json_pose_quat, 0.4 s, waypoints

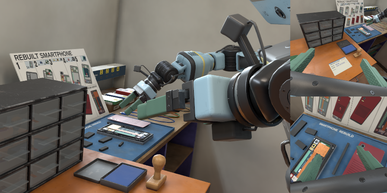R 625 -291 81, 63 33 -70, 46 -89 0, 84. L 370 446 289, 64 -64 -42, -74 -66 -13, 110. Base. Camera 340 923 419, 17 -96 -22, -97 -20 10
{"right": {"position": [0.625, -0.291, 0.081], "rotation": [0.092, -0.897, -0.217, -0.373], "gripper": 0.084}, "left": {"position": [0.370, 0.446, 0.289], "rotation": [0.170, 0.755, -0.374, 0.511], "gripper": 0.110}, "base": [0.000, 0.000, 0.000]}

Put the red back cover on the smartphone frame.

{"right": {"position": [0.620, -0.328, 0.066], "rotation": [0.003, -0.922, -0.002, -0.387]}, "left": {"position": [0.371, 0.446, 0.288], "rotation": [0.170, 0.755, -0.374, 0.510]}}
